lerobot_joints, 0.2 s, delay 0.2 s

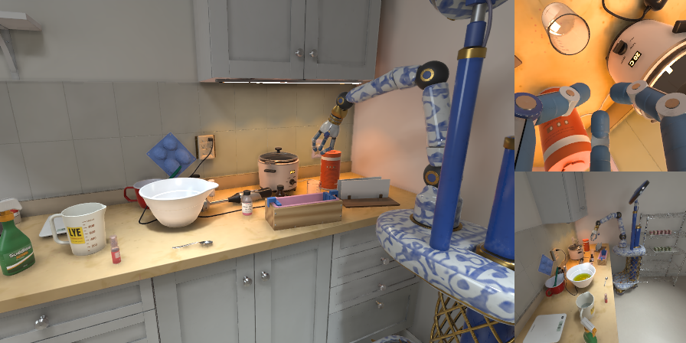R joints 0 8 19 103 -2 42 4, 545 159 257, 43 16 -89, 86 23 45, 22, tips 0 -19 147, 16 9 146, -16 9 146. Torso joints 581. Base. Camera -538 938 497, 89 -38 -25, -39 -92 -1
{"j1.pos": 0.1, "j2.pos": 7.9, "j3.pos": 19.3, "j4.pos": 103.2, "j5.pos": -2.1, "j6.pos": 42.2, "j7.pos": 4.2, "grip.pos": 15, "thumb_x.pos": 0.0, "thumb_y.pos": -18.9, "thumb_z.pos": 146.8, "index_x.pos": 16.5, "index_y.pos": 9.2, "index_z.pos": 146.3, "middle_x.pos": -16.2, "middle_y.pos": 9.4, "middle_z.pos": 146.3, "t1.pos": 581.2, "forward.pos": 0.0, "left.pos": 0.0, "turn_left.pos": 0.0}

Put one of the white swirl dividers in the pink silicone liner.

{"j1.pos": 8.0, "j2.pos": 7.6, "j3.pos": 16.6, "j4.pos": 102.7, "j5.pos": -1.0, "j6.pos": 49.0, "j7.pos": -21.1, "grip.pos": 16, "thumb_x.pos": 0.0, "thumb_y.pos": -18.6, "thumb_z.pos": 146.4, "index_x.pos": 16.8, "index_y.pos": 9.3, "index_z.pos": 146.4, "middle_x.pos": -16.5, "middle_y.pos": 9.4, "middle_z.pos": 146.4, "t1.pos": 581.2, "forward.pos": 0.1, "left.pos": 0.0, "turn_left.pos": 0.0}
